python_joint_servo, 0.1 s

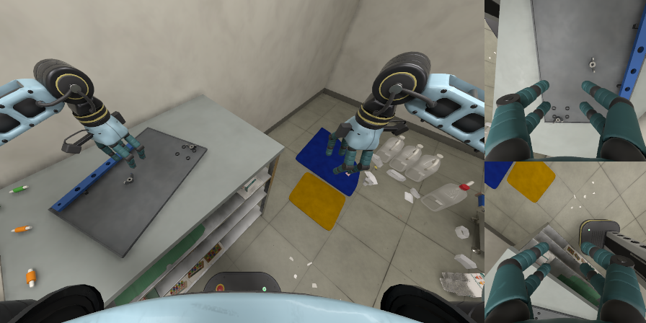R joints 88 68 -75 118 -84 102 51, 410 -267 194, 0 0 -100, -100 0 0, 45, tips 19 -31 131, 19 30 131, -19 31 131, -19 -31 131. L joints 91 73 -83 108 -87 97 101, 442 334 174, 0 -1 -100, 41 91 -1, 46, tips 19 31 131, 19 -31 132, -19 -31 131, -19 31 131. Torso joints 709. Base. Head 0 52. Camera 128 0 552, 61 0 -79, 0 -100 0
right.servo_j([1.544, 1.185, -1.317, 2.065, -1.468, 1.778, 0.890])
right.gripper.move(0.045)
right.move_thumb(0.019, -0.031, 0.131)
right.move_index(0.019, 0.030, 0.131)
right.move_middle(-0.019, 0.031, 0.131)
right.move_ring(-0.019, -0.031, 0.131)
left.servo_j([1.596, 1.266, -1.452, 1.887, -1.512, 1.699, 1.771])
left.gripper.move(0.046)
left.move_thumb(0.019, 0.031, 0.131)
left.move_index(0.019, -0.031, 0.132)
left.move_middle(-0.019, -0.031, 0.131)
left.move_ring(-0.019, 0.031, 0.131)
torso.move(0.709)
base.move(0.000, 0.000, 0.000)
head.move(-0.001, 0.908)

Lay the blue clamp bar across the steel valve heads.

right.gripper.move(0.046)
right.move_index(0.019, 0.031, 0.131)
left.servo_j([1.546, 1.316, -1.466, 1.737, -1.562, 1.648, 1.566])
left.move_thumb(0.019, 0.031, 0.132)
